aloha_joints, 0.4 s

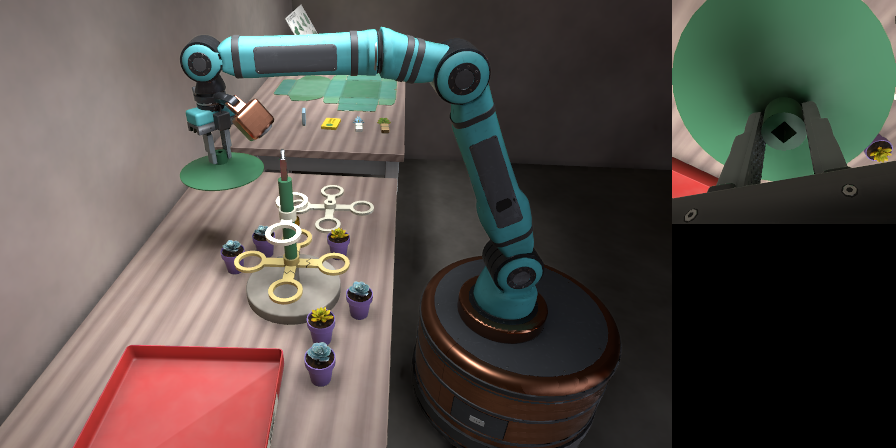R joints 10 18 72 1 90 -134, 830 -136 267, 0 1 -100, -83 -55 -1, 31. Base. Camera 779 913 747, -18 -81 -56, -97 22 -1
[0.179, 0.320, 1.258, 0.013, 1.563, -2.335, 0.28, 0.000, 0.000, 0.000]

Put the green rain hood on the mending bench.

[0.265, 0.318, 1.423, 0.007, 1.401, -2.337, 0.23, 0.000, 0.000, 0.000]
